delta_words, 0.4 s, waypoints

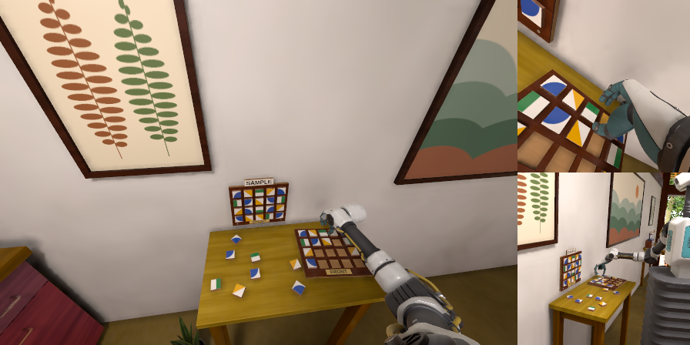R 329 667 584, 0 100 0, -12 0 99, 44, tips 15 17 124, 24 77 126, 6 77 125, -10 40 65, -22 39 58. Base. Camera 730, 0 52 86, 100 0 0

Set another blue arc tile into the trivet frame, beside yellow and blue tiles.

R left 168 up 2 near 17 ccw 16 close 1t501500500i500500500m500500500r500500502l501500502
